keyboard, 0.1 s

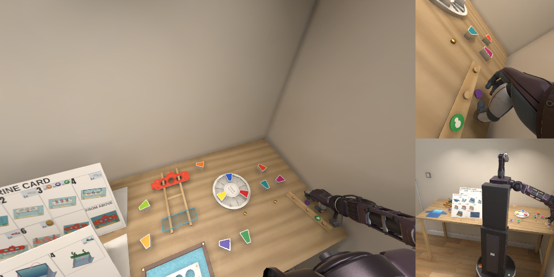R 467 698 271, 10 99 5, -39 0 92, 18, tips 14 18 91, 14 61 92, 5 37 62, -8 34 56, -18 33 50. Base. Camera 723, 0 71 70, 100 0 0

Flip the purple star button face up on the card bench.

> d1
